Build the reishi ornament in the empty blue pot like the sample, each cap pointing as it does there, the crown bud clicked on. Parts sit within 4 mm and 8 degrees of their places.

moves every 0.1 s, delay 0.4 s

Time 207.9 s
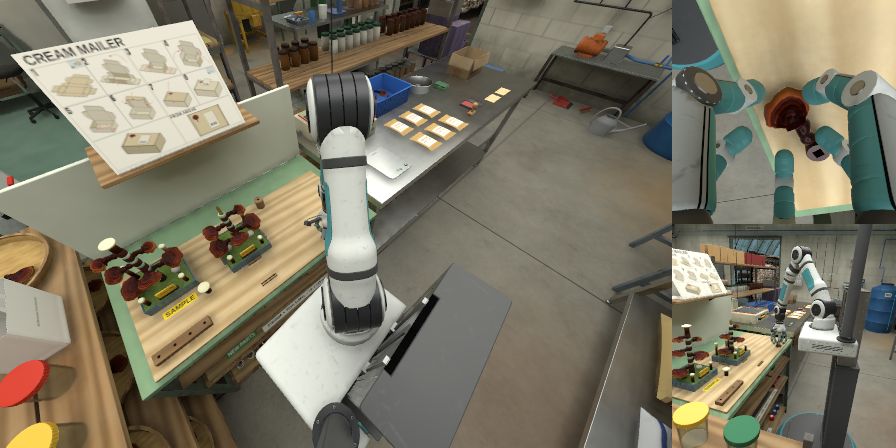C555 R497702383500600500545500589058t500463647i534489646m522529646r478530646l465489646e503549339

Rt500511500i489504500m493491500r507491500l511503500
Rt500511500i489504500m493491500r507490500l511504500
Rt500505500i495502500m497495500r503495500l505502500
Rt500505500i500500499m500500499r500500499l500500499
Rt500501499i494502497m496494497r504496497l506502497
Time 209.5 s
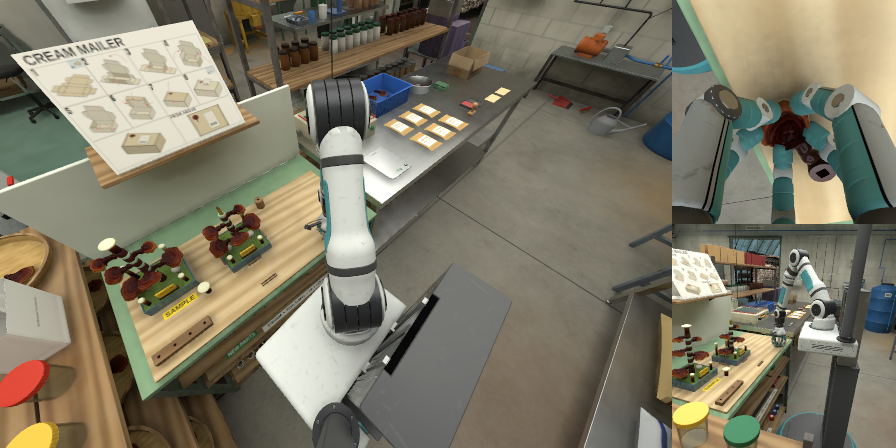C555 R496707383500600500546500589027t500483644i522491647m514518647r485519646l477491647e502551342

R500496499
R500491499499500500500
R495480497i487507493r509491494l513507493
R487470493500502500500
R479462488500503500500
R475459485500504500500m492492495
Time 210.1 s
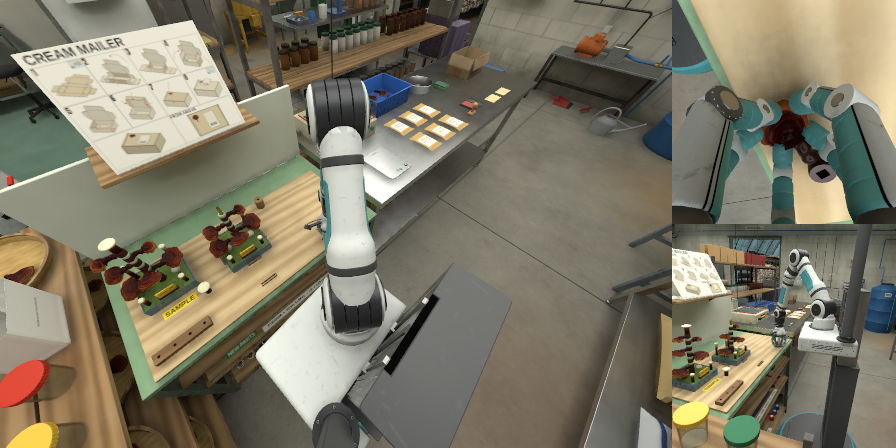C555 R496706383500600500546500589025t500484643i522490647m514517646r485518646l477490647e502550341

R472458483500504501500i487508493
R471458483499504501500
R470458483499504500500
R470459484499505500500r508492495
R469460484499505501500
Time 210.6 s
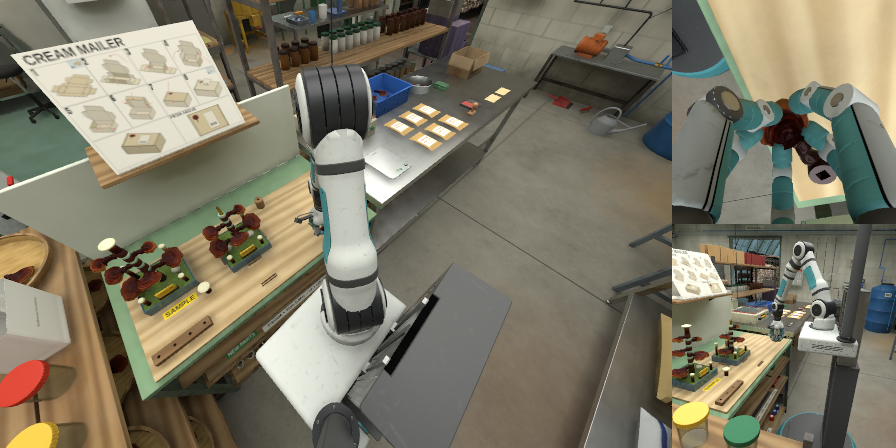C555 R487689378500600500550500587025t500484643i522490647m514517646r485518646l477490647e500539322

R468461484499504501500
R465463485499504501500l513508493
R463466486499504501500
R460469488499504501500r509492495
R457471489499504500500
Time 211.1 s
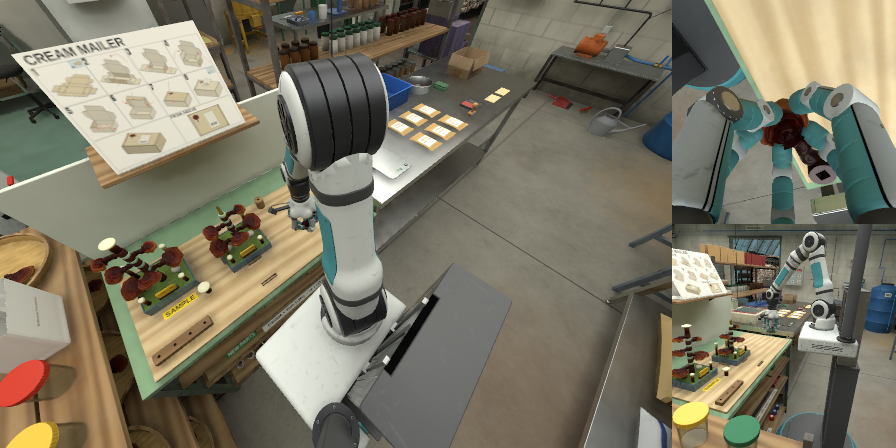C555 R470667369500600499557501582025t500484643i522490647m514517646r485518646l477490647e501532303

R455474491499505500500
R453478492500505501500
R452481494500504501500
R451483495499504501500
R450486497499504501500
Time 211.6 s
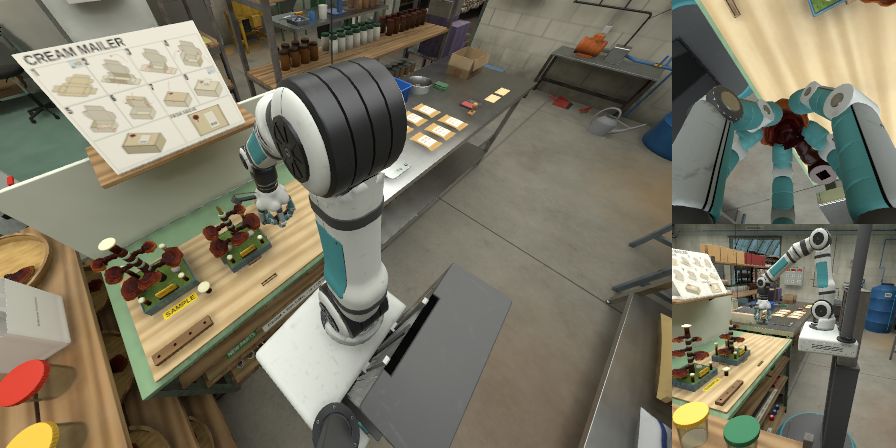C555 R448649362500600498563501578025t500484643i522490647m514517646r485518646l477490647e500531297

R449488498499504501500
R449491498500504501500i487509493m491493496
R449493499500505501500
R452495500500504501500
R457496501500503501500m491492495
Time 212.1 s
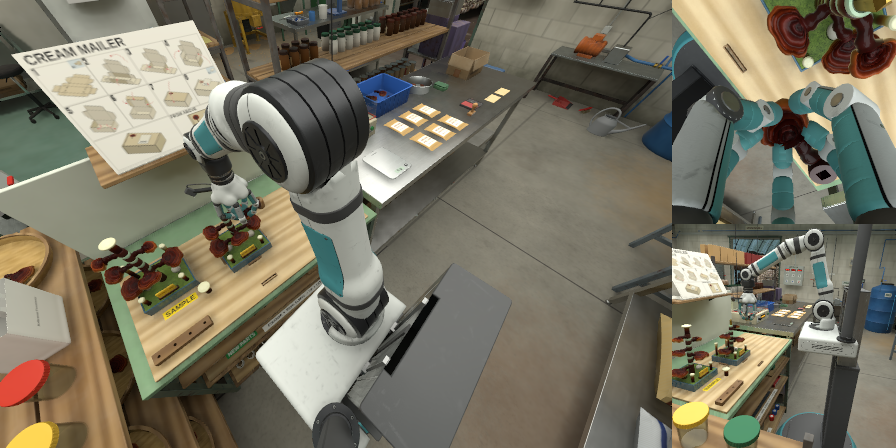C555 R421640360499600498569502572025t500484643i522490647m514517646r485518646l477490647e490534302

R468498501
R480498501500501501500
R491499500
hold
Rt500499500l514508492
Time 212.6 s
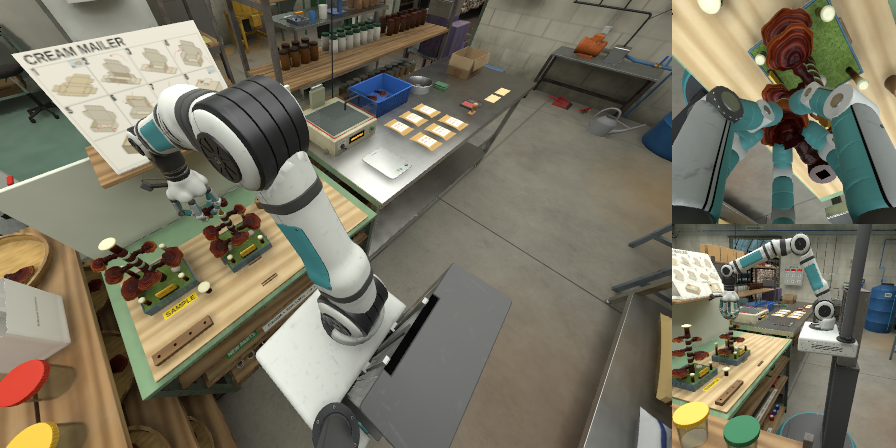C555 R395638360499600498574502567025t500484643i522491647m514517647r485518646l477490647e475541308

R502498501500500501500
hold
R502499501499501501500t500501500i487507493m492491494l513506494
R503501502498502502500r508491495
R503502503497502503500
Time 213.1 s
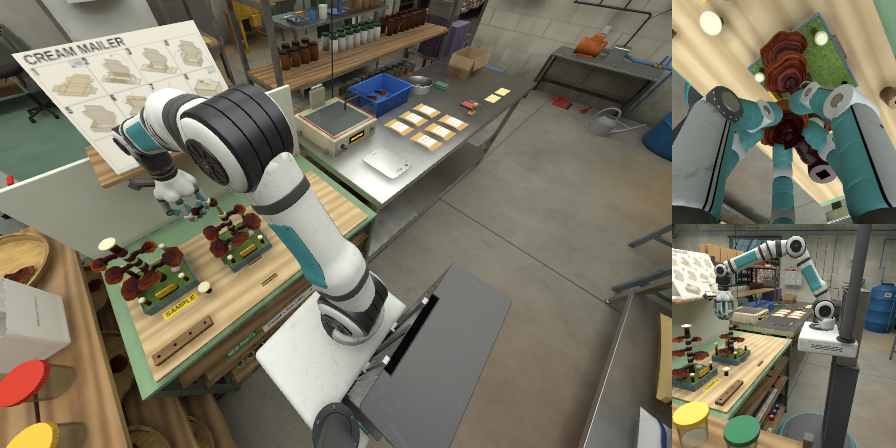C555 R391638360498600498575503567025t500484643i522491647m514517647r485518646l477490647e473541309

R503501503497503504500i487507493l513507493
R503503502497503504500t500501499
R503506501
R502509500
R501510500
